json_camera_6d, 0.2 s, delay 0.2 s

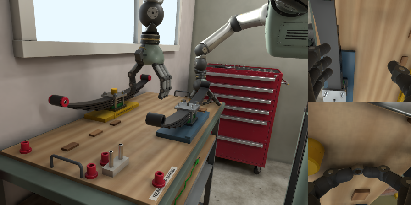R 268 15 1264, 2 100 -9, 99 -3 -10, 12, tips 0 -18 127, 23 96 135, 0 12 130, -23 92 138. L -19 -39 732, -4 97 25, -91 -14 39, 93, tips 0 56 145, 23 -54 147, 0 -54 147, -23 -54 147. Base. Camera 343, 5 -96 -26
{"right": {"position": [0.268, 0.015, 1.264], "rotation": [0.103, 0.085, 0.991, 0.995, -0.025, -0.101], "gripper": 0.012, "thumb": [0.000, -0.018, 0.127], "index": [0.023, 0.096, 0.135], "middle": [0.000, 0.012, 0.130], "ring": [-0.023, 0.092, 0.138]}, "left": {"position": [-0.019, -0.039, 0.732], "rotation": [-0.412, 0.212, -0.886, -0.910, -0.143, 0.389], "gripper": 0.093, "thumb": [0.000, 0.056, 0.145], "index": [0.023, -0.054, 0.147], "middle": [0.000, -0.054, 0.147], "ring": [-0.023, -0.054, 0.147]}, "base": [0.000, 0.000, 0.000]}

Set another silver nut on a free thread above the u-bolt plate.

{"right": {"position": [0.285, 0.018, 1.265], "rotation": [0.105, 0.088, 0.991, 0.994, -0.029, -0.103], "gripper": 0.000, "thumb": [0.000, -0.017, 0.128], "index": [0.023, 0.091, 0.139], "middle": [0.000, 0.008, 0.128], "ring": [-0.023, 0.084, 0.142]}, "left": {"position": [-0.020, -0.039, 0.732], "rotation": [-0.412, 0.212, -0.886, -0.910, -0.142, 0.389], "gripper": 0.093, "thumb": [0.000, 0.057, 0.145], "index": [0.023, -0.054, 0.147], "middle": [0.000, -0.054, 0.147], "ring": [-0.023, -0.054, 0.147]}, "base": [0.000, 0.000, 0.000]}
